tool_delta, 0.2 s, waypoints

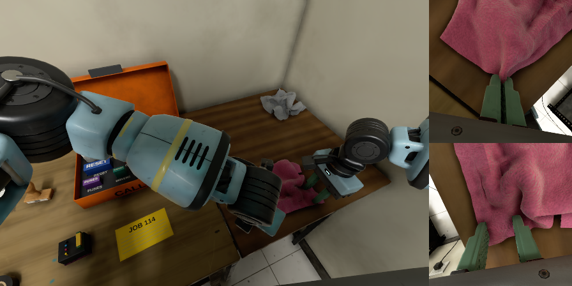R 271 487 247, -13 99 -4, -29 0 96, 31. L 93 472 177, 16 96 21, 79 0 -61, 3. Base. Head -6 49. Camera 1306, 0 75 66, 100 0 0

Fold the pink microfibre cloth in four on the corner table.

R499500504500500500500 L500500500500500500501 B500500500
